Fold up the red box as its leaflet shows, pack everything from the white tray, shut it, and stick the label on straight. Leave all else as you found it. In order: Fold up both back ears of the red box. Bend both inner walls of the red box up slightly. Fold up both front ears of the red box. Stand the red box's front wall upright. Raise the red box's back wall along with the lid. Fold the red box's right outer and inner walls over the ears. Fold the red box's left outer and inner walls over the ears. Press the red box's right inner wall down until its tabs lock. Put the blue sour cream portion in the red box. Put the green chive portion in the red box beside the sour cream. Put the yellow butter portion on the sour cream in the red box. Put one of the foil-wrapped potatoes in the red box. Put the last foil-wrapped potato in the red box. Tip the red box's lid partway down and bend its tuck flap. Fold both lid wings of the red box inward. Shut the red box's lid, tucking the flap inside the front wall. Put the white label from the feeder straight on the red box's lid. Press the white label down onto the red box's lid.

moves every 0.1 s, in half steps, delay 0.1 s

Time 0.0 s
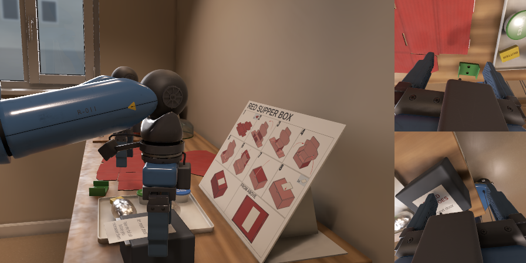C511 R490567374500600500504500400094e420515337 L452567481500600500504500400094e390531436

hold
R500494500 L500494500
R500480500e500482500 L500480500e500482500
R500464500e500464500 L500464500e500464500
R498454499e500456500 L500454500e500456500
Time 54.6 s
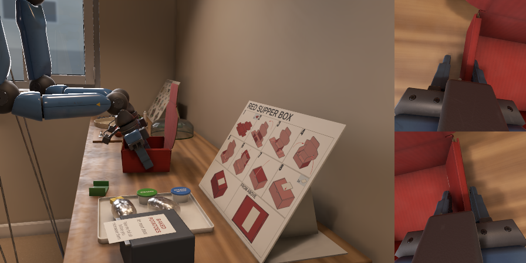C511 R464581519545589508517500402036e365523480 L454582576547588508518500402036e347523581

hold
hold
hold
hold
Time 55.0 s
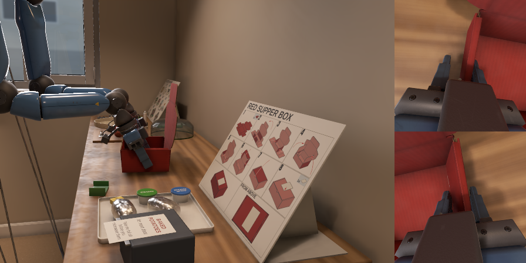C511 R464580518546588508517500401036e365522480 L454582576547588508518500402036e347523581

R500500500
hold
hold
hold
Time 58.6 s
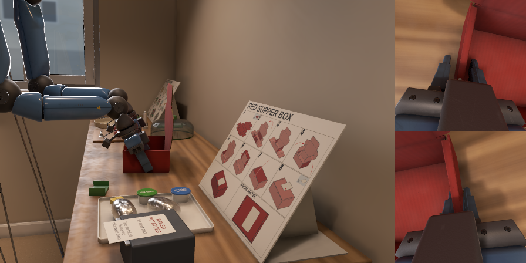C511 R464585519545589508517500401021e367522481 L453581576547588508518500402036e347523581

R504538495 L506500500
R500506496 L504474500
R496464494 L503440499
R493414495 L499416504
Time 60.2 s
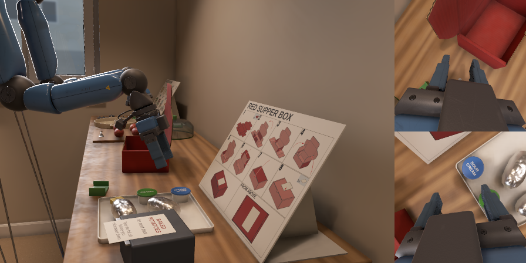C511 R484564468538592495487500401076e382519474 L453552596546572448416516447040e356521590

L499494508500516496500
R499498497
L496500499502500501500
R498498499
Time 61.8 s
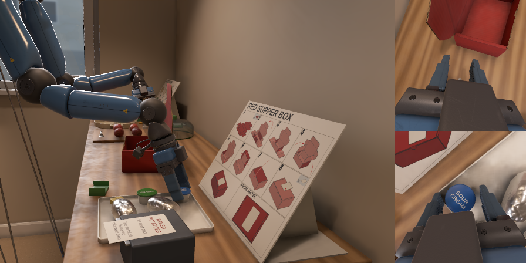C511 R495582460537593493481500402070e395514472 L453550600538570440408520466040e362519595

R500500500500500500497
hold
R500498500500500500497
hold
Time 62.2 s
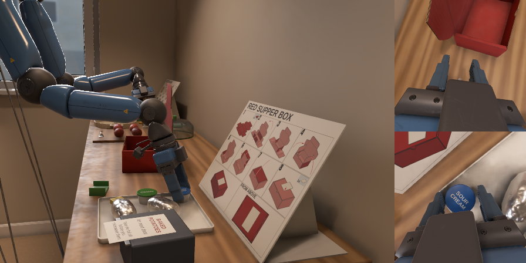C511 R495582460536593493481500402064e395514472 L453550600538570440408520466040e362519595

R500500500500500500497
hold
R498500499500500500497
hold
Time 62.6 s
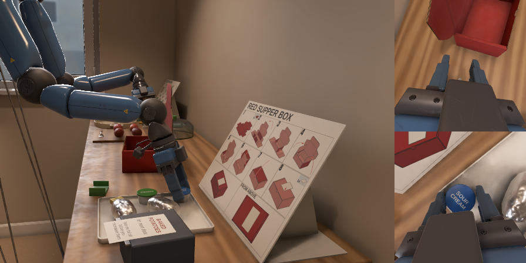C511 R495582460536593493481500402058e396514472 L453550600538570440408520466040e362519595

R497500501500500500497
hold
hold
R500500500500500500497
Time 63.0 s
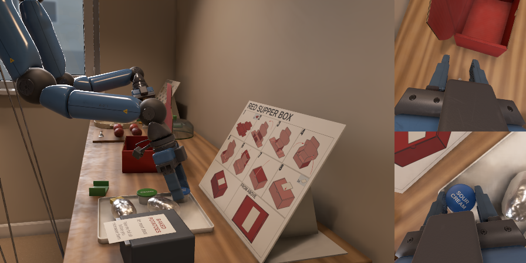C511 R495582460536593493481500402053e395514472 L453550600538570440408520466040e362519595

R498484499
R492446503
R477422519500498500500
R453428552500492500500
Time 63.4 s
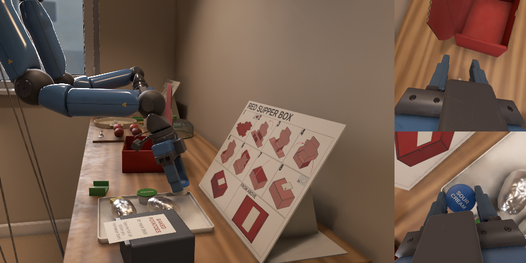C511 R494575461537593493481500402053e393515472 L453550600538570440408520466040e362519595

R432446579500488500500
R422460594500488500500
R420468599500488500500
R420472599500486500500
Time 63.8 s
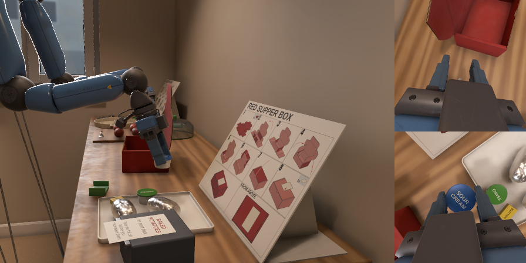C511 R479563478537593496489500401053e380520476 L453550600538570440408520466040e362519595

R425474603502486501500
R441480612501486503500
R458486621501486503500
R475492628502486501500
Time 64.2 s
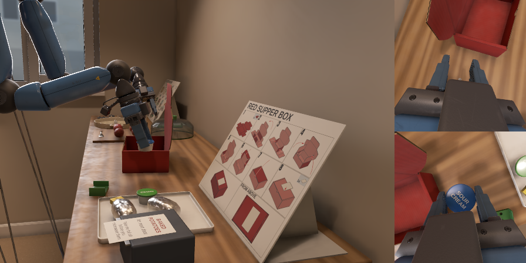C511 R464558502537593499500500400053e368522479 L453550600538570440408520466040e362519595

R486496634500486500500
R490498634500486500500
R493502631502486501500
R500514625502488501500
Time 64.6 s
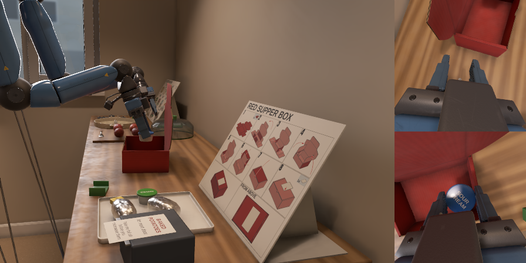C511 R461557531537593503510499400053e372521486 L453550600538570440408520466040e362519595

R511538603502490501500
R526574560
R530594523
R517586505
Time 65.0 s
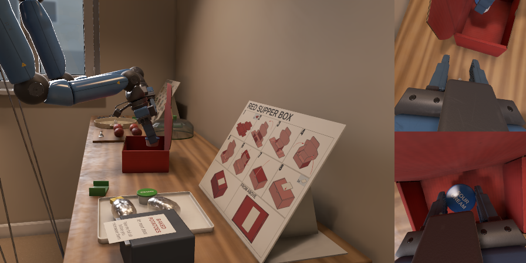C511 R464569549537593505515499401053e380517495 L453550600538570440408520466040e362519595

R504564500
R499540497
R498520499
R498506499500498500500
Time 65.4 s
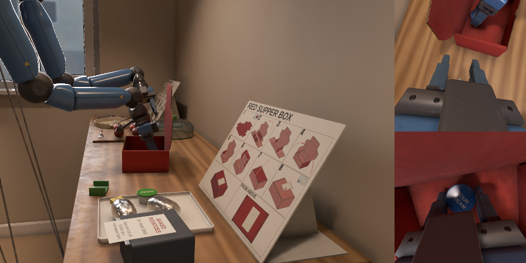C511 R466582549537593506515500401053e382516496 L453550600538570440408520466040e362519595

R500500500
R500500500
hold
R500500500500500500510
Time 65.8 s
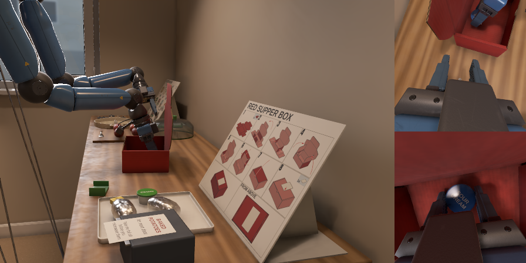C511 R466582549537593506516500401053e382516496 L453550600538570440408520466040e362519595

hold
hold
hold
hold
hold
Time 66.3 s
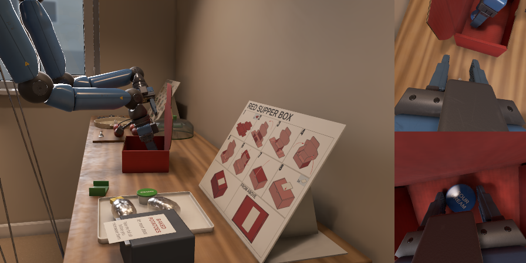C511 R466582549537593506516500401063e382516497 L453550600538570440408520466040e362519595

R494486498
R484452498
R472422493
R466400489
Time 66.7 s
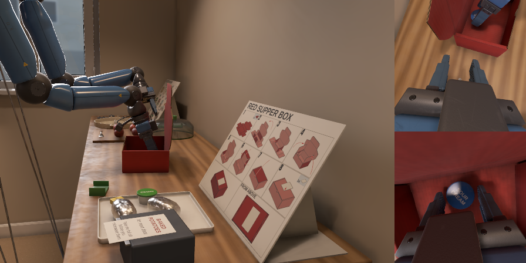C511 R464577549537593506516500401063e380517495 L453550600538570440408520466040e362519595

R469402469500504500513
R485434429500512500500
R502468397500518500500
R513492380500520500500
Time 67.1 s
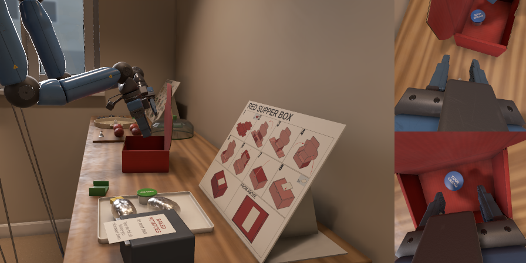C511 R459558540537593505512500401063e375520490 L453550600538570440408520466040e362519595

R518502378499520502500
R518506378497520501500
R516508377498522499500
R516508377498522499500
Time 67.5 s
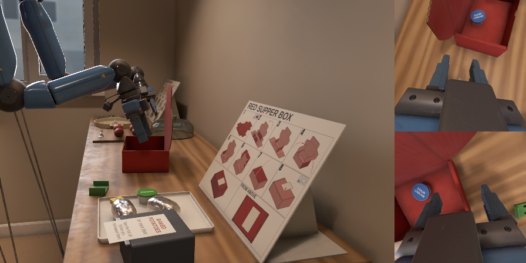C511 R462558514537593499497500400076e370522482 L453550600538570440408520466040e362519595

R515510377498520499500
R510514377498520499500
R508518376498522499500
R508518376500522500500
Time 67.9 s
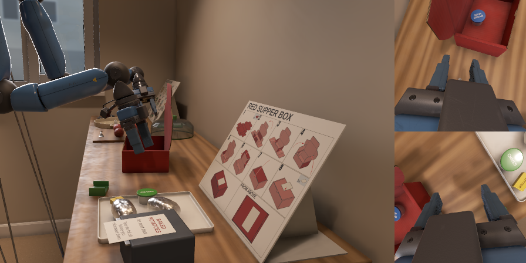C511 R465560487537593493482500402076e366522477 L453550600538570440408520466040e362519595

R507518384500520500500
R506516397498518499500
R505512422498514499500
R503504460
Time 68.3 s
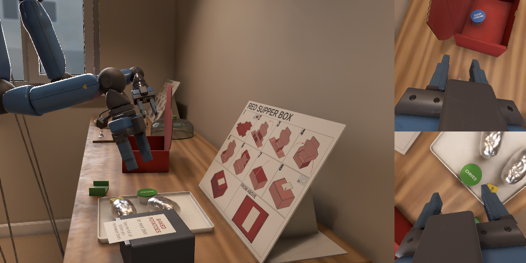C511 R466564462535593489467501406076e367522475 L453550600538570440408520466040e362519595

hold
hold
hold
hold
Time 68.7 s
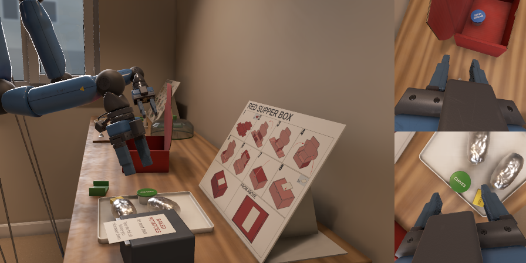C511 R467565457535593487464500407076e368522474 L453550600538570440408520466040e362519595

R513538494
R528574490
R530578488
R525564491498500499497
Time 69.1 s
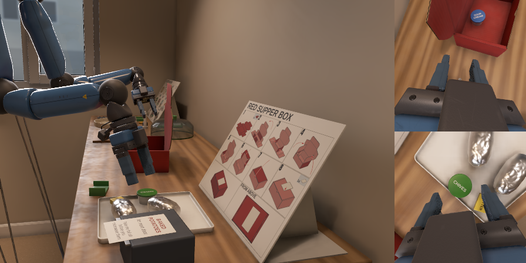C511 R470573456535593487464500407076e370522474 L453550600538570440408521466040e362519595

R515538495
hold
R500500500
R498498499500500500497
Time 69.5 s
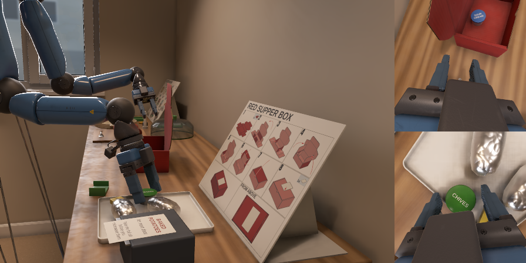C511 R474582454535593486464499407073e374521473 L453550600538570440408520466040e362519595

hold
R500500500500500500497
hold
R500500500500500500497
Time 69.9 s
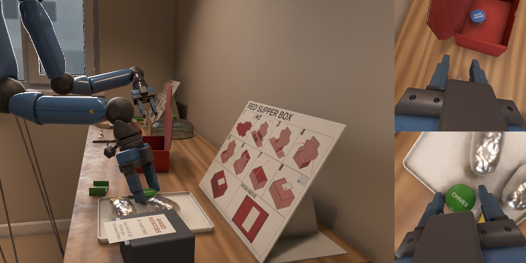C511 R473582454535593486464499407067e374521473 L453550600538570440408520466040e362519595

hold
R500500500500500500497
hold
R500498500500500500497
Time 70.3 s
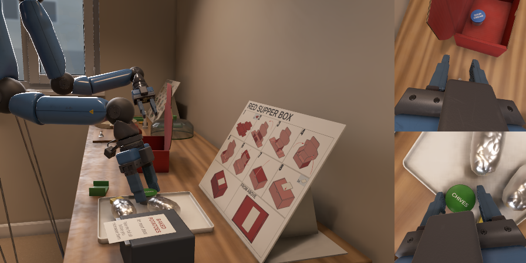C511 R473582454535593486464499407061e374521473 L453550600538570440408520466040e362519595

hold
R500500500500500500497
hold
R500500500500500500497
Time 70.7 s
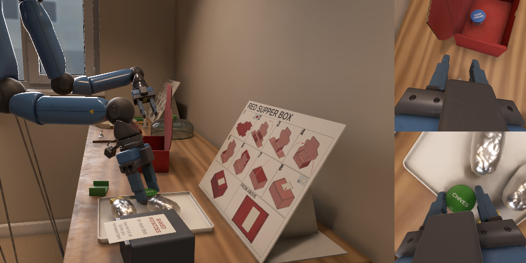C511 R473582454535593486464499407055e374521473 L453550600538570440408520466040e362519595

hold
hold
R497488501500500500497
R494452504
R491426518500498500500
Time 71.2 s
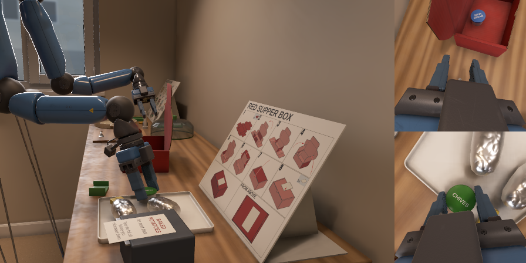C511 R473580454535593486464499407053e374521473 L453550600538570440408520466040e362519595

R482428555500492500500
R476440592500486500500
R475454613500482500500
R476466620502480501500
